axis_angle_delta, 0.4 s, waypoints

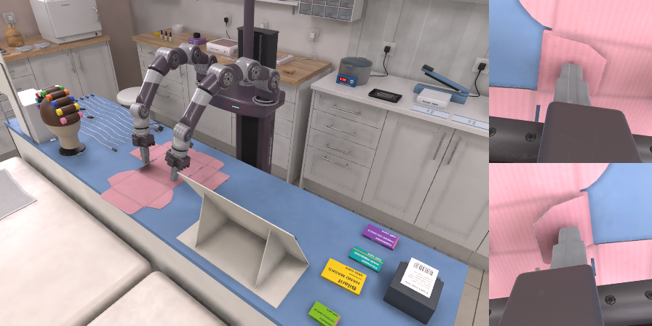R 609 -96 43, 17 13 -98, 1 -99 -13, 0. L 609 79 21, 19 -17 -97, 1 -98 18, 0. Base. Camera 1353 940 860, -68 -46 -57, -57 82 2

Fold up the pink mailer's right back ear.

right position: -0.8 -0.7 0.4; rotation: -0.89 0.46 -0.03 1.4
left position: -1.1 1.9 2.7; rotation: 0.95 0.32 0.00 3.7
base: 0.0 0.0 0.0
